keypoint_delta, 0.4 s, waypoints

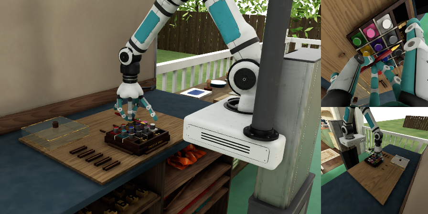R -108 452 1203, 1 100 0, -52 1 -85, 10, tips 0 -13 147, 102 -34 138, 7 10 147, -7 10 147, -105 -35 136. Base. Camera 560, 1 32 95, 100 -4 0

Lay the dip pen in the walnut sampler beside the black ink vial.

R527500473490501499519501509t500505498i500500500m498497497r503496498l499500499 B500500500
